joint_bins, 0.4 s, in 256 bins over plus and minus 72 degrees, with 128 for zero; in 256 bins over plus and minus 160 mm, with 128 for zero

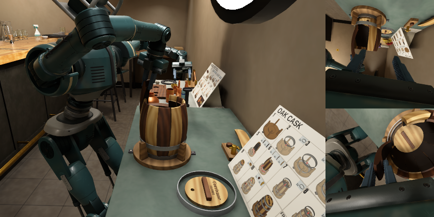R joints 120 15 -98 102 -46 85 -1, 313 10 286, -26 3 -97, 96 -12 -26, 20. L joints 58 107 -69 111 164 -61 -97, 355 345 250, 32 -85 -41, 94 32 9, 66. Torso joints 380. Base. Camera 705 -790 531, -35 87 -36, 92 38 4

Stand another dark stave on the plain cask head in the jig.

120 128 121 132 119 119 127 1 142 139 107 125 128 116 117 154 128 128 128 128
